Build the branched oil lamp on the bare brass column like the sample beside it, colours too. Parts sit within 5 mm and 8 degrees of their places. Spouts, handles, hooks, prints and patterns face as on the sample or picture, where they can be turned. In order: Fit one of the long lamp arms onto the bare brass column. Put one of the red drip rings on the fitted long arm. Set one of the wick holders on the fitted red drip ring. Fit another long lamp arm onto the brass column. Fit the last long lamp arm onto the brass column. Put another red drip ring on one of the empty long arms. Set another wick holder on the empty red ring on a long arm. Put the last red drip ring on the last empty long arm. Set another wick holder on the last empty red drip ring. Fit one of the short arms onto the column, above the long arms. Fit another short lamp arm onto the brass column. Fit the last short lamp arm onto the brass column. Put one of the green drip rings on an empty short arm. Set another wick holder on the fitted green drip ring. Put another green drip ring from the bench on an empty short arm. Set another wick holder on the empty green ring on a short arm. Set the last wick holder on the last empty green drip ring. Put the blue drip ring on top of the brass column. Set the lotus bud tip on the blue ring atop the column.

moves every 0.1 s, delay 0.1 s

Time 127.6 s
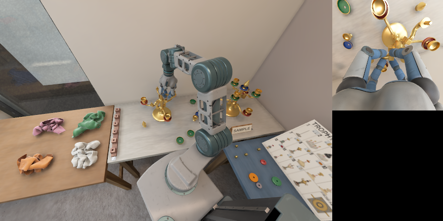C551 R507637394498600501445498583018t500484657i519500657m500520657r482500657e539557331 E467551

hold
hold
R499506500
R499513500499500499500
R500514499
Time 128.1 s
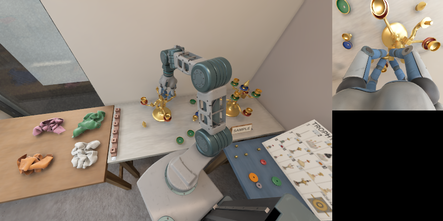C551 R506639395498600500445499583018t500484657i519500657m500520657r482500657e539558331 E467551

R500510500e500505502
R500508500
R501509500
R500510500
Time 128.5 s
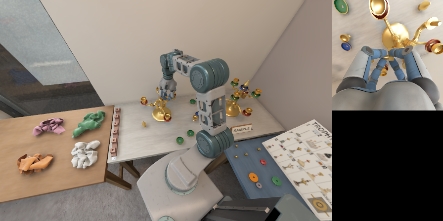C551 R506644395499600500444500583018t500484657i519500657m500520657r482500657e539559333 E467551

R500508500500499501500
R501504499
hold
hold
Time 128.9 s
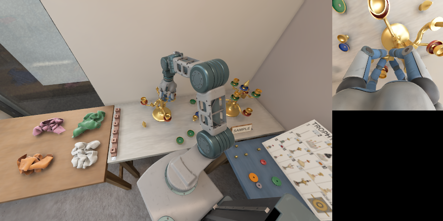C551 R506647394498600500444499583018t500484657i519500657m500520657r482500657e539560333 E467551

R500501500t500512494i480500490m500480490r519500489
Rt500504498i493500497m500493497r507500497
Rt500499500i501500500m500501500r499500500
Rt500497500i503500500m500503500r497500500
Rt500496500i505500500m500505500r495500500
Rt500482500i517500500m500517500r483500500
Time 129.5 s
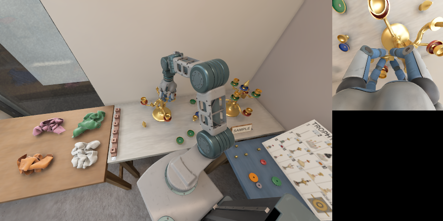C551 R507647394498600500444499583024t500481657i522500658m500523657r479500657e539560333 E467551

Rt500474500i526500499m500528499r473500500
Rt500480500i519500500m500518500r481500500
Rt500491500i509500500m500508500
Ri502500500r498500500
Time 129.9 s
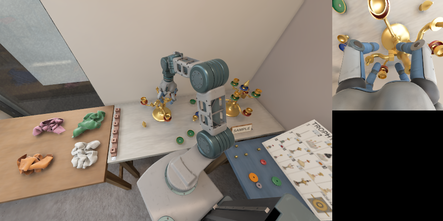C551 R507647394498600500444499583071t500456657i544500658m500546657r456500657e539560333 E467551

R500498500m500499500
R500491500
R501482499
R507475495500496500500
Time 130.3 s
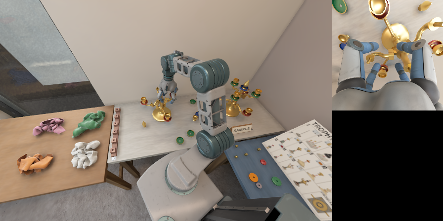C551 R507644394498600500444499583071t500456657i545500658m500545658r455500657e539560333 E467551

R515474488500491500500
R527483476500483499500
R534496464500477499500
R532510453500471499500
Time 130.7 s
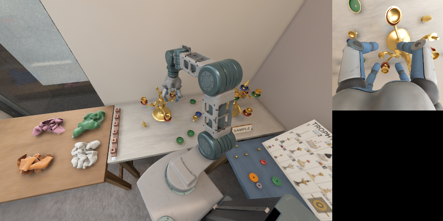C551 R515636387499600500430499571071t500456657i545500658m500545658r455500657e544556325 E467551

R525520446500467499500
R516527442500464499500
R511531442500463499500
R509534443499463499500
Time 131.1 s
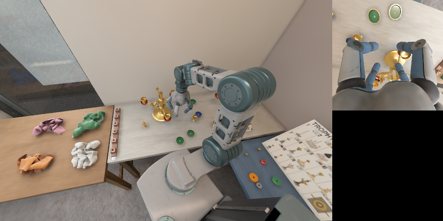C551 R524645364500600501404500529071t500456657i545500658m500545658r455500657e553552306 E467551

R507537446499465500500
R506540452499469500500
R505541459499474500500e496502491
R503536473499481500500e489505498
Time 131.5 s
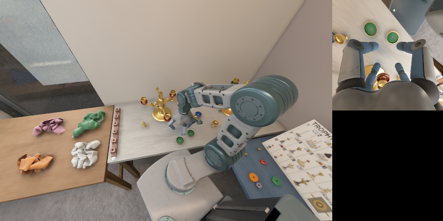C551 R527662342500600501402500480071t500456657i545500658m500545658r455500657e557551295 E467551

R502528485500489500500e488506505
R500518496500495500500e492504507
R500509500
R500503500
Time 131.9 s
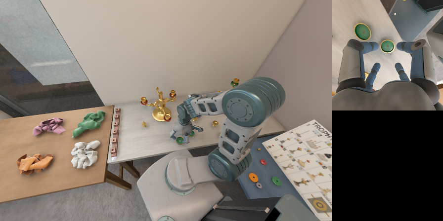C551 R528672336500600500406500465071t500456657i545500658m500545658r455500657e553552296 E467551

hold
hold
hold
hold
R500509500
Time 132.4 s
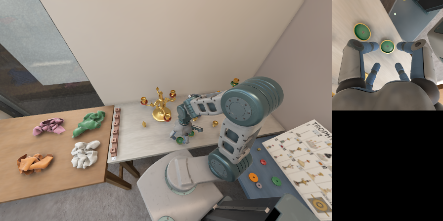C551 R528673337500600500406500465071t500456657i545500658m500545658r455500657e553553297 E467551

R500520500
R500531500
R500536501
R500530500
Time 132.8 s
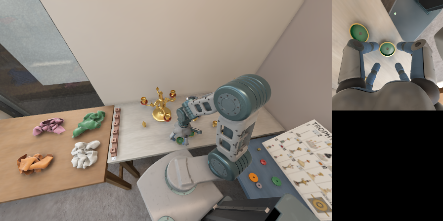C551 R528681337500600500406500465071t500456657i545500658m500545658r455500657e549555304 E467551

R500520500
R500509500
R500503500
hold
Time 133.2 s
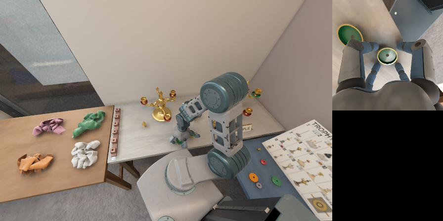C551 R528690337500600500406500465071t500456657i545500658m500545658r455500657e544559312 E467551

hold
hold
Rt500505500i495500500m500495500r505500500
hold
Rt500505500i495500500m500495500r505500500
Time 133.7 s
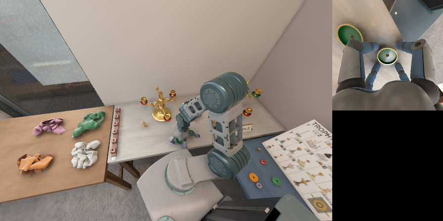C551 R528690337500600500406500465068t500457658i544500658m500544658r456500657e544559312 E467551

Rt500505500i495500500m500495500r505500500
Rt500505500i495500500m500495500r505500500
Rt500505500i495500500m500495500r504500500
Rt500505500i495500500m500495500r504500500
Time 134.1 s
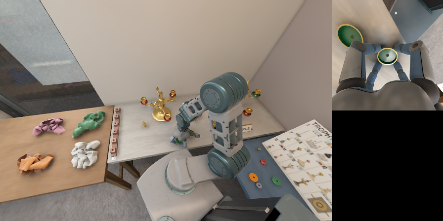C551 R528690337500600500406500465055t500464658i537500658m500537657r463500657e544559312 E467551

Rt500500499i499500500m500499500r505500500
Rt500503499i495500499m500495499r504500499
Rt500508497i488500496m500488496r510500496
Rt500513496i481500493m500481493r517500494
Ri480500492m500481492r518500493
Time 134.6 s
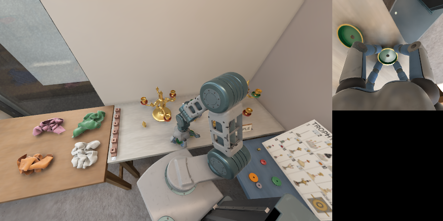C551 R528690337500600500406500465050t500466657i535500658m500535658r466500657e544559312 E467551

R500495500t500512496
R500488500i481500493
R499475501
R497461502
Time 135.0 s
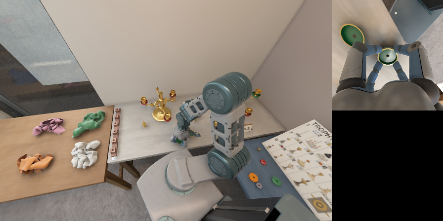C551 R528687337500600500406500465049t500467657i534500657m500534657r466500657e545558310 E467551

R494450506e522486464
R489445510e519490468
R482443515e514493480
R475446521e507497495
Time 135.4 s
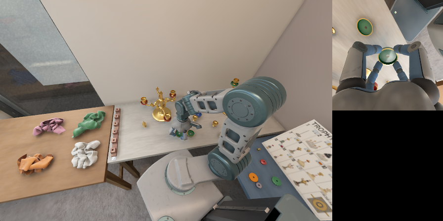C551 R524665340500600501406500466049t500467657i534500657m500534657r466500657e553552296 E467551

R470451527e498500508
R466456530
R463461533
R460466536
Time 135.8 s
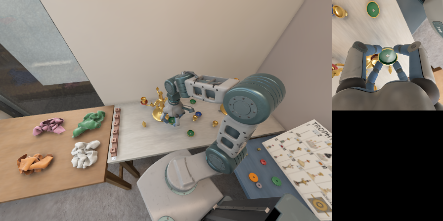C551 R511645351500600500406500466049t500467657i534500657m500534657r466500657e554551298 E467551

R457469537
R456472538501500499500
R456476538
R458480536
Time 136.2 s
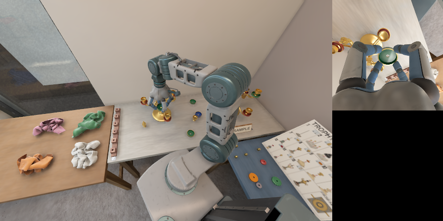C551 R494632367501600500406501466049t500467657i534500657m500534657r466500657e544553312 E467551

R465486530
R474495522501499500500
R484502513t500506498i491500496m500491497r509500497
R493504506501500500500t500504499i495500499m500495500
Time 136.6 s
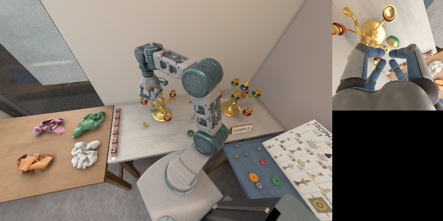C551 R481627378502600501406502465021t500478653i517500651m500518650r482500651e531556325 E467551

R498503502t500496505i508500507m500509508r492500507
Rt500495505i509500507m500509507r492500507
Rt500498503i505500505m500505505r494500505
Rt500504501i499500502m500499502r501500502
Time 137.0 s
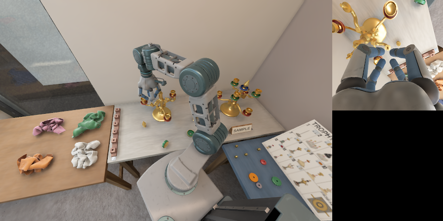C551 R480628379501600501406502465028t500476657i521500656m500522657r478500656e529557327 E467551

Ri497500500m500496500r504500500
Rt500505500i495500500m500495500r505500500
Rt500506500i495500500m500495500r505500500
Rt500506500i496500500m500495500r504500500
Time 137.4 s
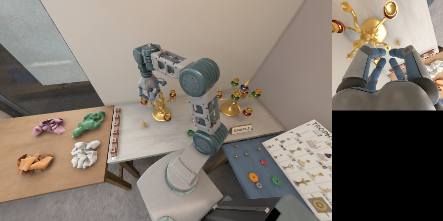C551 R480628379501600501406502465018t500482658i518500657m500519657r481500657e529557327 E467551

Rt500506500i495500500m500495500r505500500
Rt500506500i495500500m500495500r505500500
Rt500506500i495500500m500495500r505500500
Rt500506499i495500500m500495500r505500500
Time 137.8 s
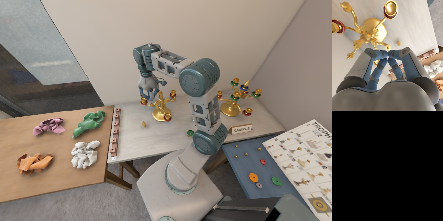C551 R480628379501600501406502465005t500489658i513500658m500513658r487500658e529557327 E467551

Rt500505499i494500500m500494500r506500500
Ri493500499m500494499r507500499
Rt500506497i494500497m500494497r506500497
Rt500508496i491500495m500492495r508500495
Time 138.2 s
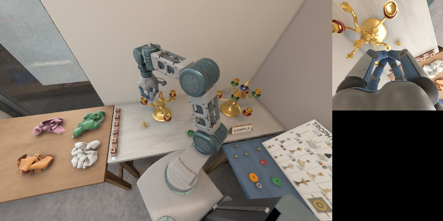C551 R480628379501600501406502465003t500490659i511500660m500511659r488500659e529557327 E467551

hold
Rt500507497m500492496r508500496
R506502497t500498499i501500498m500501499r499500499
R514506494t500478501i519500500m500519500r481500500
R528511488t500469499i530500499m500529499r474500499
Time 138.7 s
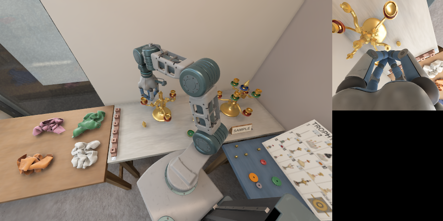C551 R481629378502600501406502465003t500490659i512500659m500511658r488500659e530557326 E467551

R540516483t500473499i530500499m500530499r471500499
R548520479499500501500t500484498i519500499m500519499
R552523477i508500499
R554526477
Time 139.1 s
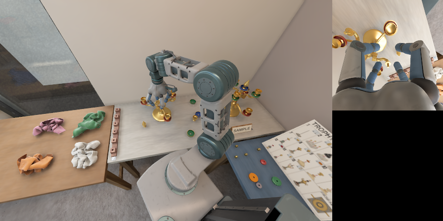C551 R496635372501600501406501465065t500458658i542500658m500541658r459500658e541554317 E467551

R554527477499500500500r499500500
R553528478
R552529479
R552531479
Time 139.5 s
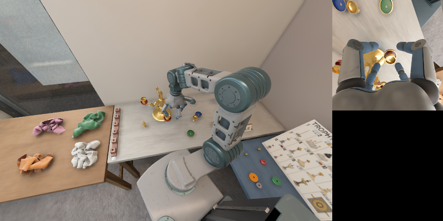C551 R519647362500600500406500465070t500455658i544500657m500545657r455500657e552552305 E467551

R550533480
R546535482
R540535485500500500500
R528530489e503506504
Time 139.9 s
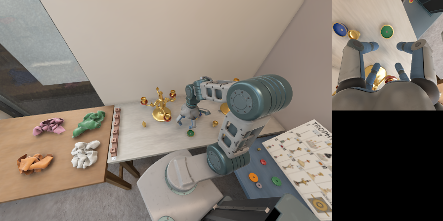C551 R540661353500600500406500465071t500455658i544500657m500545657r455500657e557552299 E467551

R515524494e500507507
R506515497
R501508500
R500503501
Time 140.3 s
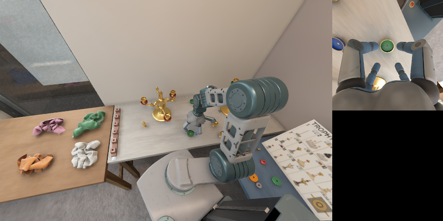C551 R548672350500600500406500465071t500455658i545500657m500545657r455500657e558554302 E467551

R500501500
hold
hold
hold
R500509500
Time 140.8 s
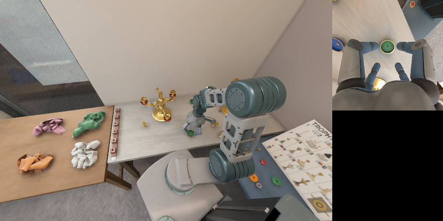C551 R548673350500600500406500465071t500455658i545500657m500545657r455500657e558554302 E467551

R500520500
R500531500
R499536500
R500530500
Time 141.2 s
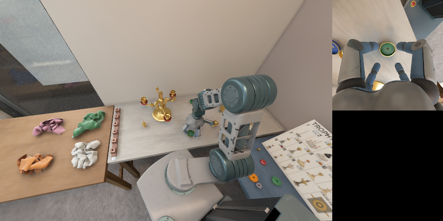C551 R548681350500600500406500465071t500455658i544500657m500545657r455500657e557557309 E467551

R500520500
R500510500
hold
hold
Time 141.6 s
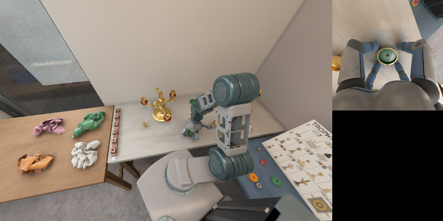C551 R548690350500600500406500465071t500455658i545500657m500545657r455500657e555561317 E467551

hold
hold
Rt500505500i495500500m500495500r505500500
hold
Rt500505500i495500500m500495500r505500500
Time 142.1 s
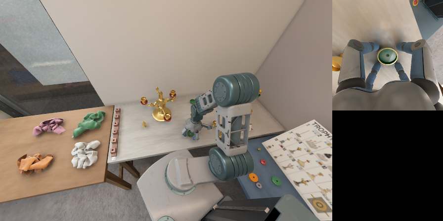C551 R548690350500600500406500465066t500458658i542500657m500542657r458500657e555561317 E467551

Rt500505500i495500500m500495500r505500500
Rt500505500i495500500m500495500r505500500
Rt500505500i495500500m500495500r505500500
Rt500505500i495500500m500495500r505500500
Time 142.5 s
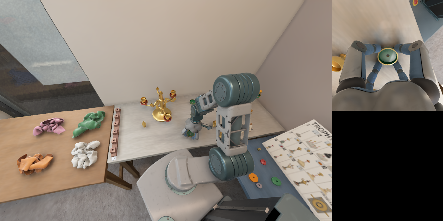C551 R548690350500600500406500465054t500464658i537500657m500537657r464500657e555561317 E467551

Rt500501500i499500500m500499500r501500500
Rt500505498i492500497m500492497r508500497
Rt500510496i485500494m500485494r515500494
Rt500513495i481500493m500480493r519500493
Rm500481493
R500495500
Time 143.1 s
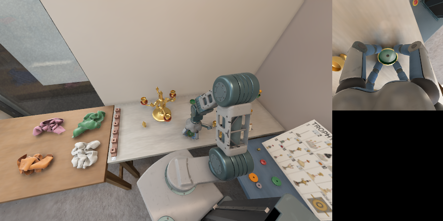C551 R548690350500600500406500465050t500466657i535500657m500535657r466500657e555561317 E467551

R500487500
R497474501
R492460503
R484450506
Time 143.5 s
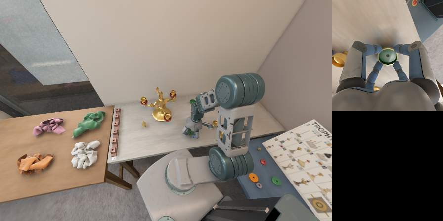C551 R548685350500600500406500465050t500466657i534500657m500535657r466500657e556558313 E467551

R475446511
R466448515
R458452518
R453457519
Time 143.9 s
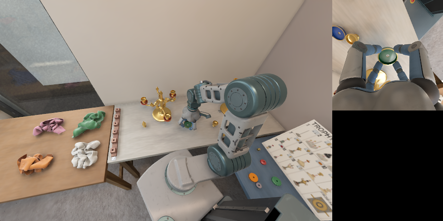C551 R538663355500600501406500465050t500466657i534500657m500535657r466500657e556552301 E467551

R450461521
R449465522e484504519
R447467522500500500500
R446468522
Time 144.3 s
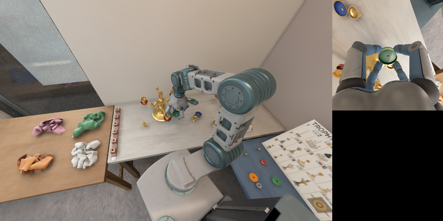C551 R518646363500600500406500465050t500466657i534500657m500535657r466500657e552552306 E467551

R445469523
R446472523500500499500
R448475521
R455482518501500500500
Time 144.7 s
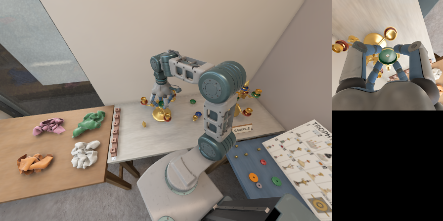C551 R495632373501600500406501465050t500466657i534500657m500535657r466500657e540554318 E467551

R466491514
R480498509
R490503505
R497504501
